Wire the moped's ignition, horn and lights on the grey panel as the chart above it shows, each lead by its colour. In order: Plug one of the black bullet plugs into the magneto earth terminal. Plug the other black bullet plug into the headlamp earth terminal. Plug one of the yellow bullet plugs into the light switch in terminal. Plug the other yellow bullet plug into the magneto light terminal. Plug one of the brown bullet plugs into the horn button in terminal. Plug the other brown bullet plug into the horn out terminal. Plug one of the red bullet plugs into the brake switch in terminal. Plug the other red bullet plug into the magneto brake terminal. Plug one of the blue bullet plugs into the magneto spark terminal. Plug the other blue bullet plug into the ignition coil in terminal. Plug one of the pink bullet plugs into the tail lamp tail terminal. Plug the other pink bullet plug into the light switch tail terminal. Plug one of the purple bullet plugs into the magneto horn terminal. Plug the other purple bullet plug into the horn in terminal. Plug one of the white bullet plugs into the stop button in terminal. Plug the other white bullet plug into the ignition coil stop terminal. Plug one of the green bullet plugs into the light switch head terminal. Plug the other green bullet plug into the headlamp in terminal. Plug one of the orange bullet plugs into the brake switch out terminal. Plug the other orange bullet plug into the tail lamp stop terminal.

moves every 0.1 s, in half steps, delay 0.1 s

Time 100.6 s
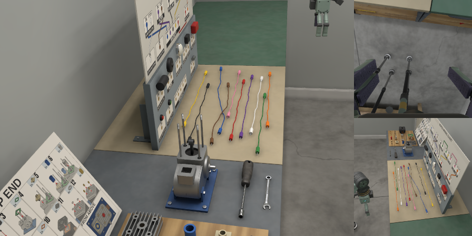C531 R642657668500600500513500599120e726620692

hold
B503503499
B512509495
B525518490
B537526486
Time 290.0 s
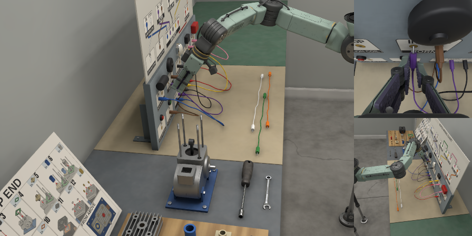C531 R488665578446583513524500597012e580622638

R502488501501498510500
R504484500503498515500
R504478500504498518500
R504476500504498518500
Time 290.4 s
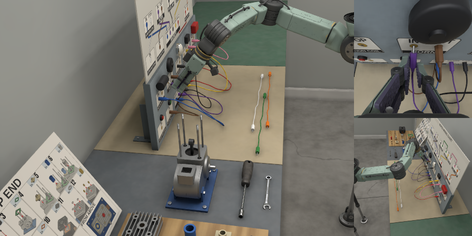C531 R489664578441580513522500597012e581621640

R499476502504498518500
R496480503503498515500
R495486502503500511500
hold
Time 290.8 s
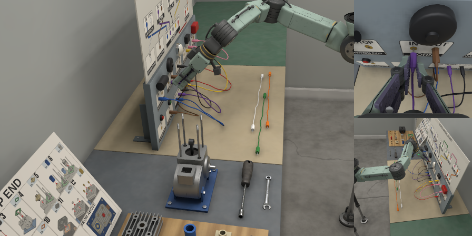C531 R490661578434573514521500598012e583620642

hold
hold
R492498502
R486500504
R484500505e499498497
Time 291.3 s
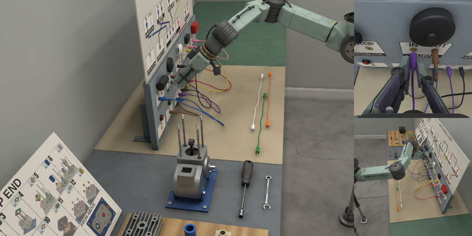C531 R489661578433573515522500598012e583620642

R484500505e499498497
R481502505e499498497
R478502506e498504499
hold
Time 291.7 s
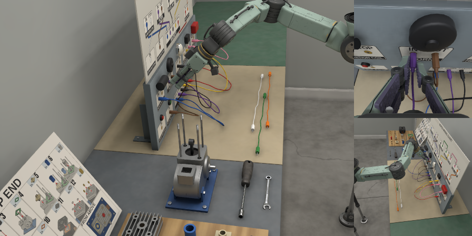C531 R487661579433573515521500598012e583619642

hold
hold
R494500503
R500500500
R502500501
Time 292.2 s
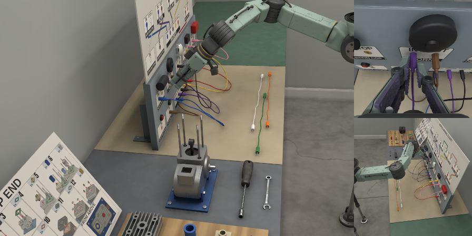C531 R487661579433573515521500598012e583619642

hold
hold
R500498500500500500510
hold
